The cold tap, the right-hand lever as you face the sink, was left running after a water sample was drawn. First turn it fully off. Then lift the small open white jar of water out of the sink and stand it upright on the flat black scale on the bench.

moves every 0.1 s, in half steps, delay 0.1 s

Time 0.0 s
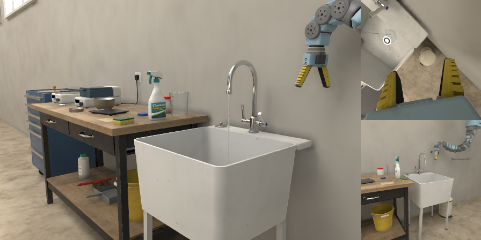C509 R634517563497600502599503513092e663462513

hold
R496502497501500502500
R491504495505500506497
R486510489511502510500
R480518481519504515496
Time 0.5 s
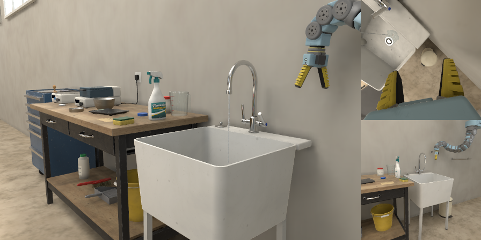C509 R633518563494600506599505513089e664463512

R474524477524504517500
R470526475527506518496
R466528472529508515500e530572437
R469528473532508511494e513584434
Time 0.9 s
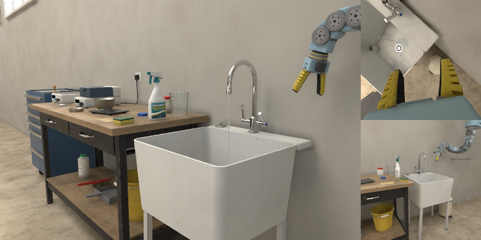C509 R627523558484596524598514511081e674469502

R468524475533510509500e506560430
R471528476531514505494e497546435
R473530475530516499500e486540443
R472530474529518495492e475534452
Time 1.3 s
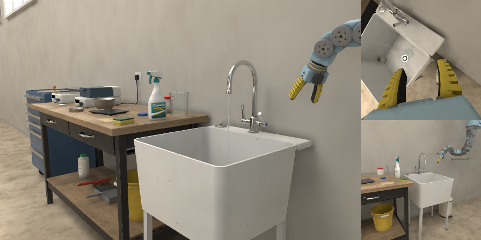C509 R619530551485585551599515505071e674485485

R474528477525522492500e465530464
R476528478520524490490e452530474
R477524480515526490500
R482522482511530490491
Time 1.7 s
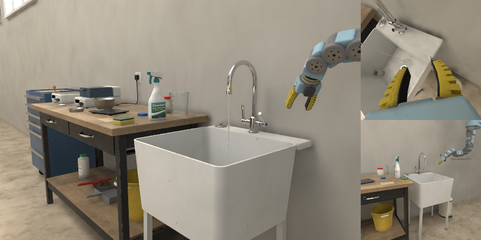C509 R614535547499577564599509491054e667491479

R484514485508532489500
R487508486506530490497
R489502487503524492500
R491498491502516495500
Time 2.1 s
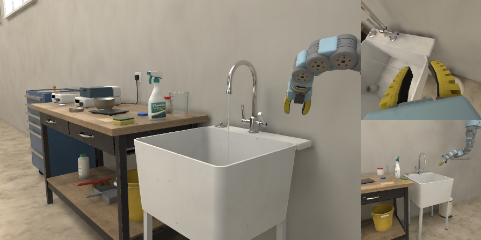C509 R611538543520572567595504468045e651495478

R494498496503510496500
R499500498501504497500
hold
hold
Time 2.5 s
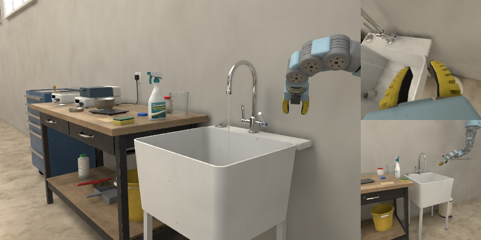C509 R610538542524571567593503464045e648496478

hold
B504500499
B515500496
B529500493
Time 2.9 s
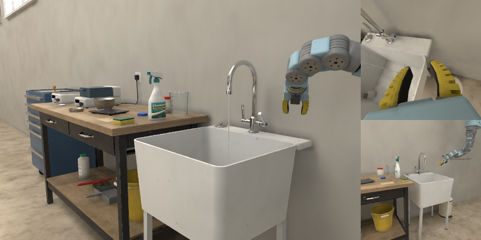C509 R610538544524571566593502464045e646496481

B542500490
B552500487
B557501485
B557502486
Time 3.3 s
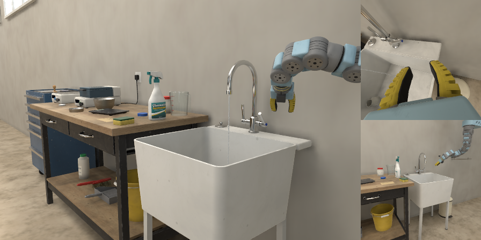C509 R601538564526571565592502460045e635496498

B553502487
B546502488
B535502491
B522501495
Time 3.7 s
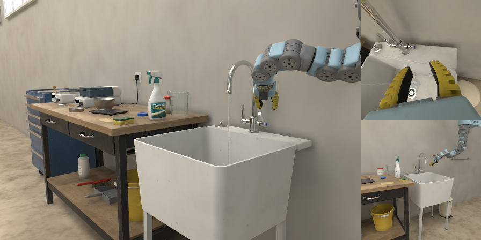C509 R593538580529571564590502457045e626496512

hold
hold
hold
hold
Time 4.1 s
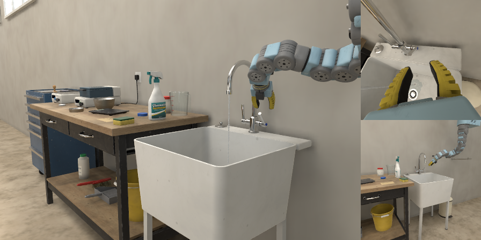C509 R591538583529571564590502457045e623496516

hold
R501502502
R501510511502502499500
R501518521502504499500
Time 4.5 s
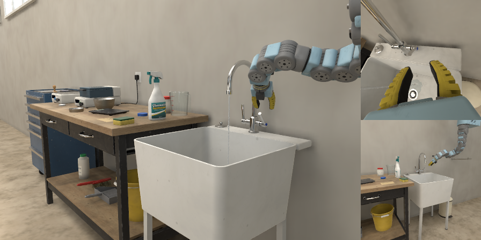C509 R592539583529571564590502456045e624496516

R506530539502508499500
R507540552504512498500
R503538552502512499500
R497530544502512499500
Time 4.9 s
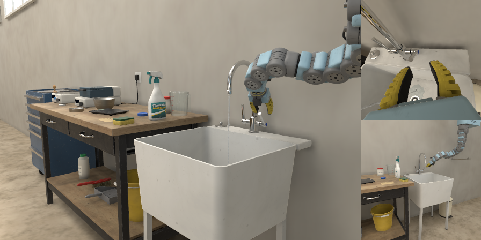C509 R593546593535569563587502450045e619498520

R489522537501516497500
R483518530501516497500
R495516531501512497500
R510514535501508497500
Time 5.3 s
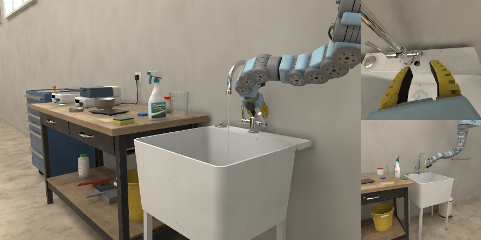C509 R590551601543568559580501441045e606500524

R519512531501504497500
R514506524
R511502513
hold
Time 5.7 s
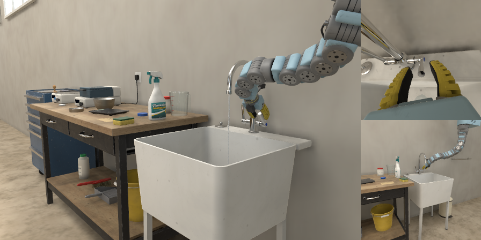C509 R594554608546568558579500438045e601499527

R500500500
R502500499500500500460
R500500500500500500460
R500500500500500500460
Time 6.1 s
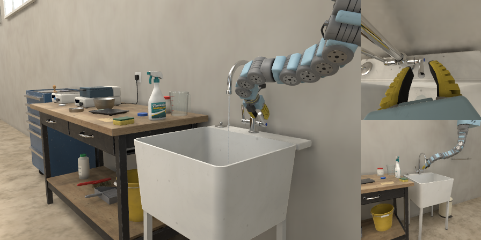C509 R594553608545568558579500438034e601499527

hold
hold
hold
hold
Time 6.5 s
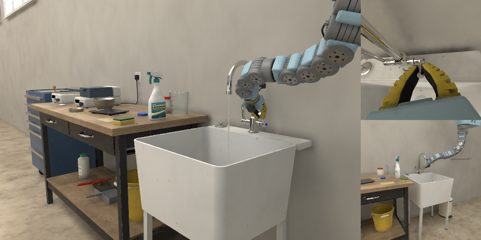C509 R594553607546568558579500438005e601499527

R504492509
R512486516
R524478526
R532474534
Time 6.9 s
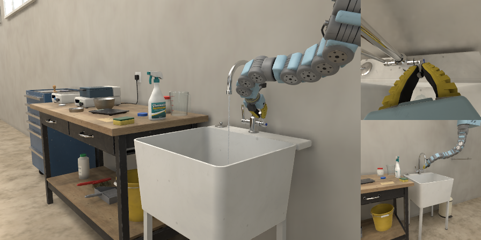C509 R595552608545569557579500439005e602499528

R535478536
R537484535
R534490533
R533494531
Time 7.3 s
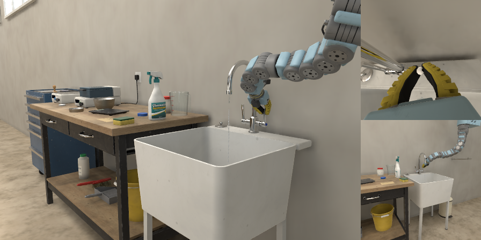C509 R601549613544569557579500439008e606496531

R529496528
R526496525
R521496521
R521496521
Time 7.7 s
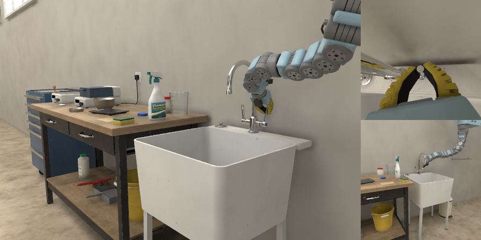C509 R603549615544569558579500439009e608495532

hold
hold
R521496521503502496527
hold
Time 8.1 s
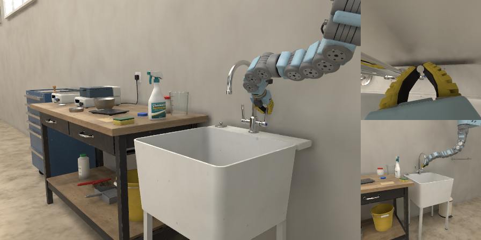C509 R603549615544569558579500439010e608495532

hold
hold
hold
hold
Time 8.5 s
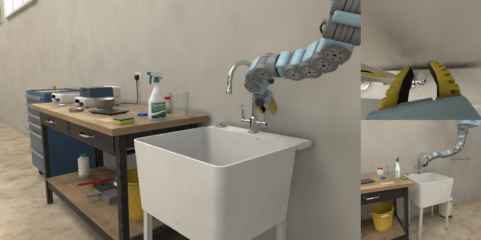C509 R606549618546568558579500438039e607495533

R495496494
R485492483
R475492470500494500500
R460494455500486500500
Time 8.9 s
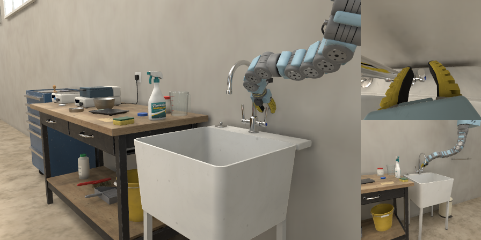C509 R604547615545567558579500439039e608495532

R452502450500478500503
R451514455500470500500
R461524461498464501500
R466530465498464501500
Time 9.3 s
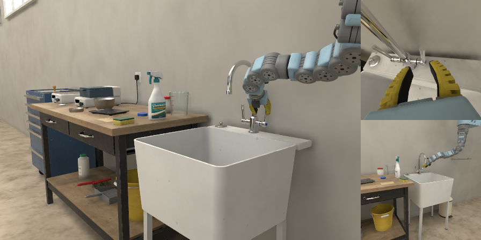C509 R593549604531568567591500459043e617498524

R468534471500462500504
R468534475500462500500
R474538475498462501503
R474538475498462501500
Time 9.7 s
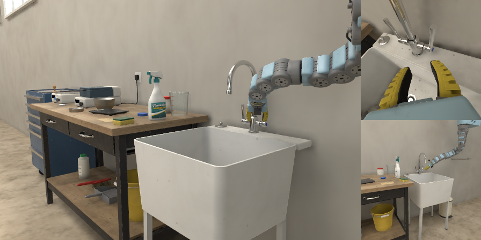C509 R587556599514567573598499482051e623501520

R474538473499462503503
R475538470499462503500
R474538468500464500505
R470536466500462500500
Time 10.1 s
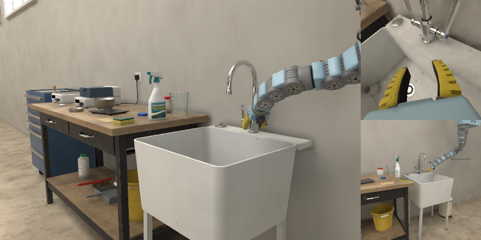C509 R580565591491568573599499513061e633504516

R468534457499462503506
R467530454499462503500
R463528451498462501505
R466526448500462500500
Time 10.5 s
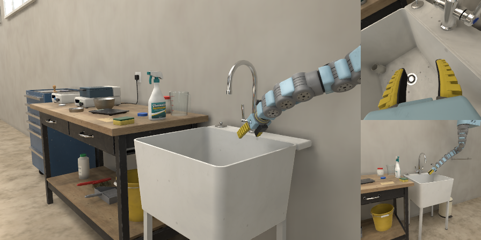C509 R573572581471568567592499540073e638505514

R465520446501462502503
R468518447499462503500
R470516448501462502500
R473514449501462502500
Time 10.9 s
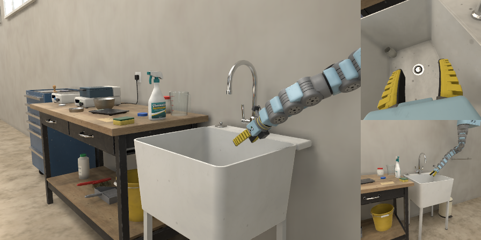C509 R567576571455567558579500562077e642505513

R476512454499464503503
R479510461501466502500
R484508466501472502500
R489506477499480503500
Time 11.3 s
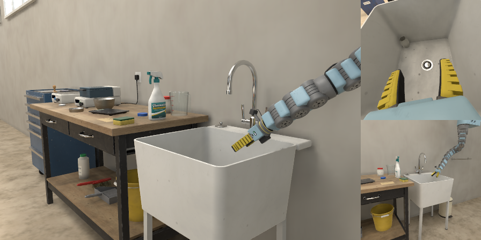C509 R562579561440566545560499580080e644504515

R491502486499488503500
R496500495500494500500
hold
hold
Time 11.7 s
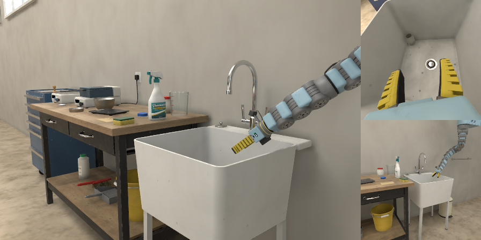C509 R560579558436566540553500585080e645503517

hold
R500500500 B502500501
B510501505
B522502511
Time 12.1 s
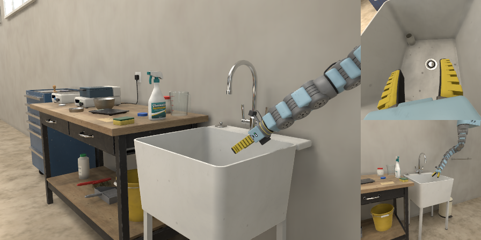C509 R560579559436566540553500585080e645503517

B534502516
B543502521
B551503524
B558502527
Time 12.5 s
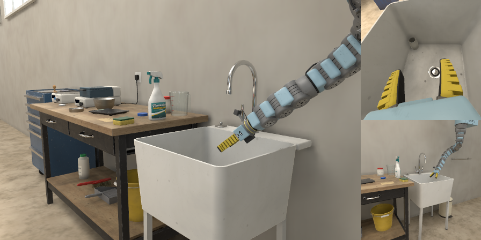C509 R543579566434566537549500587080e632503527

B562500530
B564499531
B563498530
B561496529
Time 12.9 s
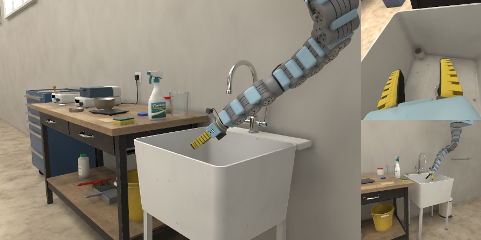C509 R514579579431566531540500592080e608503547

B556495527
B550495524
B541495520
B531495516
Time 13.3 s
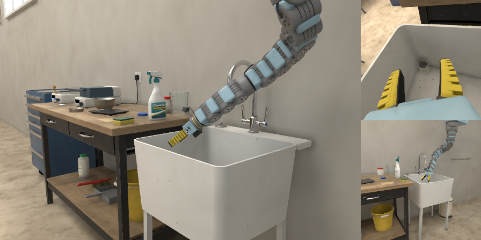C509 R490579589429566525533500594080e584503566

B521496511
B510499505
hold
hold
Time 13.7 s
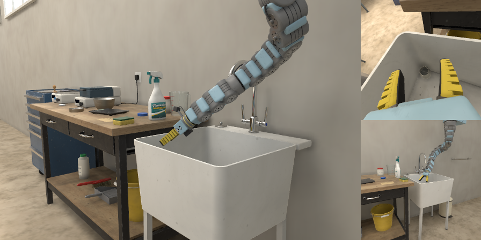C509 R482579592428566523530500595080e575503573

hold
hold
hold
hold
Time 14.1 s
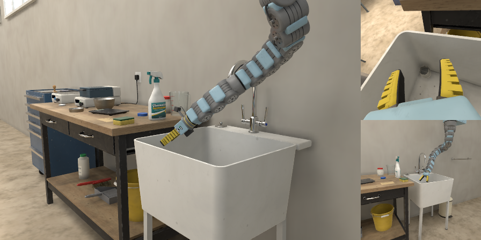C509 R483579592428566523530500595080e575503573

R500504500
R500514500e500514500
R500526500e500526500
R500538500e500538500
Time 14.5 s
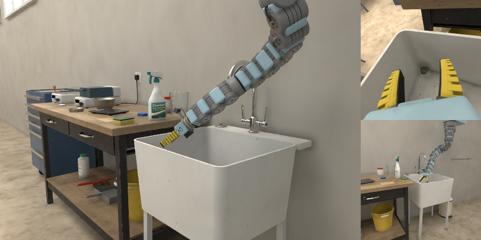C509 R483582592428566523530500595080e575505573

R500546500e499546498
R500548500e499548498
R500546500e499546498
R500542500e500542500
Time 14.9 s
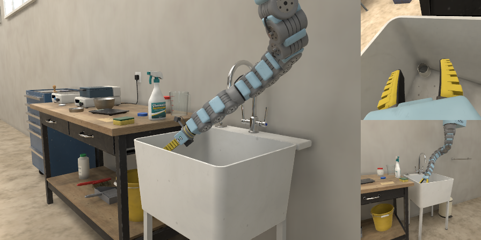C509 R483592592428566523530500595080e575514572

R500540500e500540500
R500540500e500540500
R500540500e500540500
R500540500e500538500
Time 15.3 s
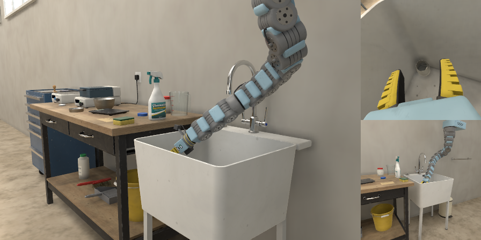C509 R483601592428566523530500595080e575524572

R500536500e501534502
R500536500e501536502
R500542500e500542500
R500542500e500542500
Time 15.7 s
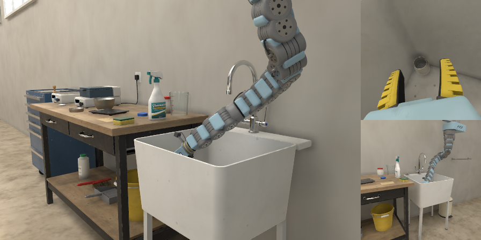C509 R483611592428566523530500595080e575535572

R500540500e500540500
R501534502e501534502
R500524500e502526504
R500512500e502514504
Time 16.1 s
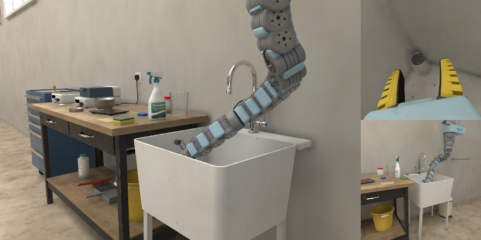C509 R483618592428566523530500595080e575541572

hold
hold
hold
hold
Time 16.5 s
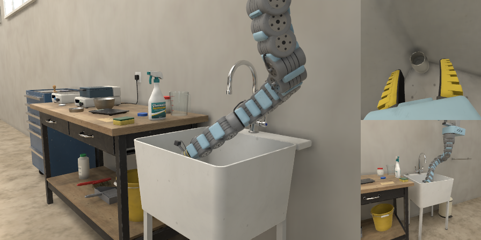C509 R483619592428566523530500595080e575543573

R488512499500498500500
R474528497499496498500
R462542499
R459554502499498498500
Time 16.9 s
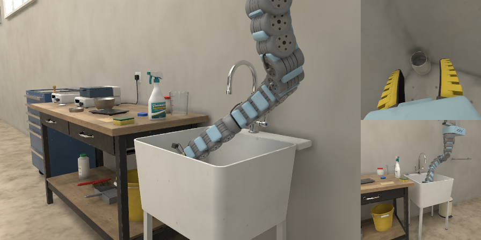C509 R479623592428566521528500596080e572545573

R463560502501498497500
R467556505
R470552503
R478546506
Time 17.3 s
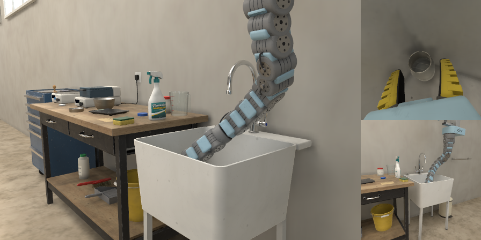C509 R469637592428567520527500596080e557556568

R485536505
R489530505
R490520503
R492512502
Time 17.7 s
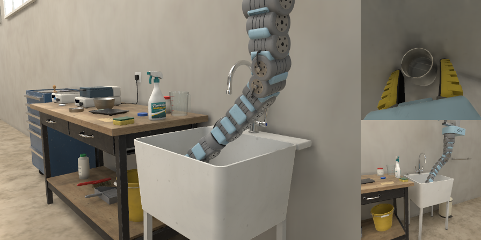C509 R467644593428567520527500596080e550560563

R493508499
hold
R496502497501500497480
hold
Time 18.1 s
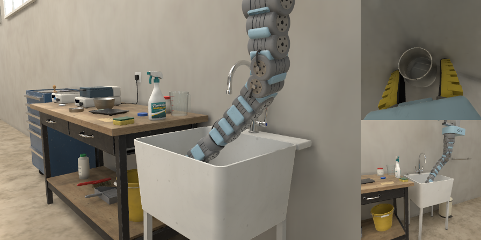C509 R467645594428567519527501596081e548560562

R495502498
hold
hold
hold
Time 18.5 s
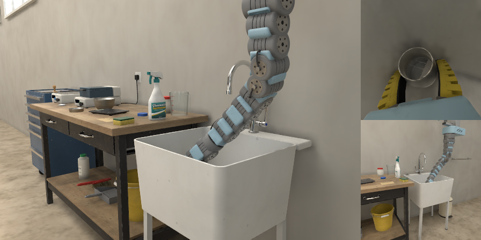C509 R466645593429567520527500596068e547560562

hold
hold
hold
R503498501
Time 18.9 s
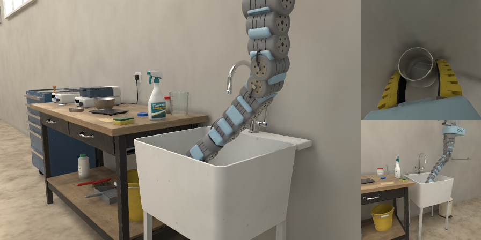C509 R466645593429567520527500596068e547560562

hold
hold
hold
R502488499
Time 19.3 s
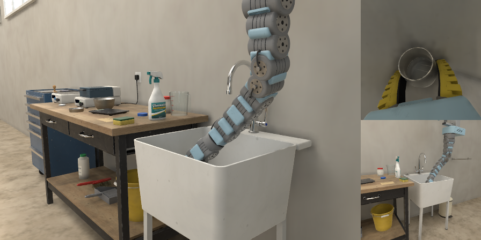C509 R466645593429567520527500596068e548560562

R506474499501502502500
R513460505501504502500
R514450502498506501500
R519444502498510501500
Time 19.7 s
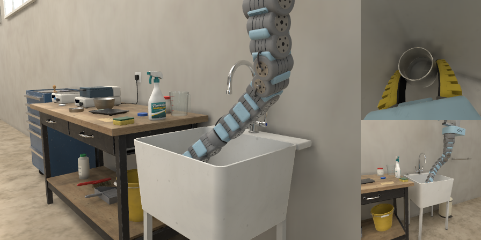C509 R468638593429567522529500596068e553557566

R523438507498516501500
R523434507499520503500
R524428513501526502500
R527422516501532502500e531468492
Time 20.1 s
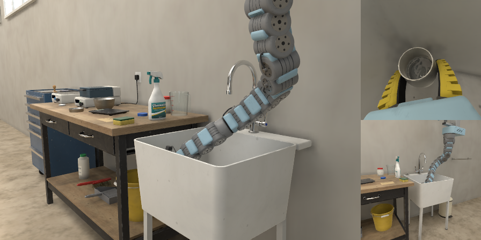C509 R474624595433567531542500591068e563549570

R527422518501536502500e525468488
R524426522501536502500e514470489
R522430523501538502500e508482480
R521432521501538502500e505500469
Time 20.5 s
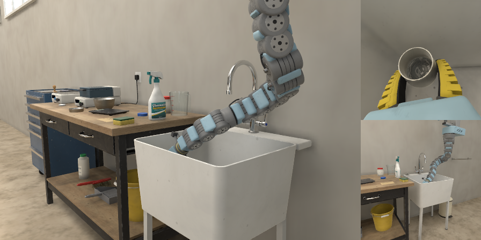C509 R481607598444567548565500576068e569541568

R518430520501538502500e499514461
R517428521501538502500e487514464
R511420519501538502500e472498478
R505412515501538502500e457486490
